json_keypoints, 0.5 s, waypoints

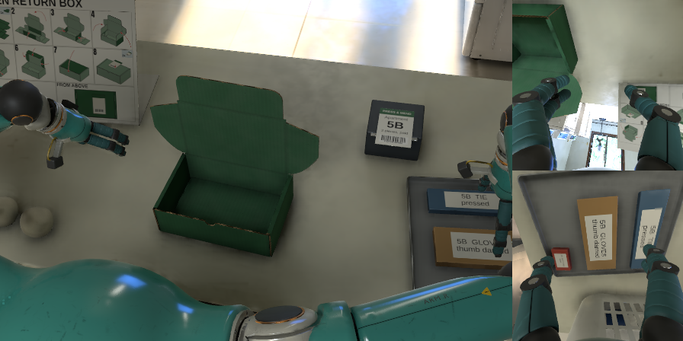R 524 -524 126, -1 -1 -100, 99 13 -1, 126, tips 0 -74 146, 12 73 148, -12 74 145. L 491 231 197, 48 -17 -86, 12 98 -13, 80, tips 0 49 146, 12 -48 147, -12 -48 147. Base. Camera -245 -333 1061, 63 21 -75, 25 -97 -6
{"right": {"points": [525.0, -522.3, 246.4, 451.7, -532.8, 127.0, 596.6, -514.2, 125.7], "thumb": [0.0, -74.4, 146.1], "index": [11.5, 73.2, 147.8], "middle": [-11.5, 73.5, 145.0]}, "left": {"points": [433.2, 251.0, 299.6, 497.3, 280.0, 190.3, 485.3, 181.5, 202.8], "thumb": [0.0, 49.1, 145.9], "index": [11.5, -48.0, 146.9], "middle": [-11.5, -48.2, 146.7]}, "base": [0.0, 0.0, 0.000]}

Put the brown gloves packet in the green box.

{"right": {"points": [528.5, -522.5, 192.6, 467.6, -531.4, 73.2, 587.2, -516.0, 72.0], "thumb": [0.0, -58.6, 145.9], "index": [11.5, 58.2, 146.9], "middle": [-11.5, 57.4, 145.6]}, "left": {"points": [433.3, 250.9, 299.5, 497.4, 280.0, 190.1, 485.3, 181.3, 202.7], "thumb": [0.0, 49.3, 145.9], "index": [11.5, -48.4, 146.9], "middle": [-11.5, -48.7, 146.3]}}
